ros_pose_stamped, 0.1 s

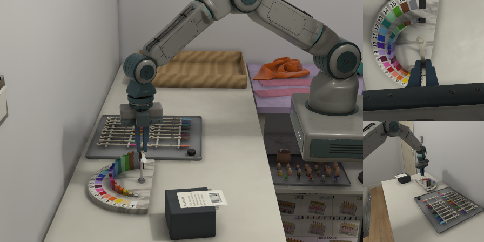R 622 290 121, 0 0 -100, -98 -21 0, 7. Base. Camera 434 1792 806, 5 -93 -37, -100 -5 0
pose: {position: {x: 0.6215, y: 0.2901, z: 0.1209}, orientation: {x: 0.778, y: -0.628, z: 0.002, w: 0.002}}
gripper: {position: 0.0070}
base: {forward: 0.0000, left: 0.0000, turn_left: 0.000}

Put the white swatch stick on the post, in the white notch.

pose: {position: {x: 0.6272, y: 0.3336, z: 0.1170}, orientation: {x: 0.706, y: -0.709, z: 0.002, w: 0.001}}
gripper: {position: 0.0002}
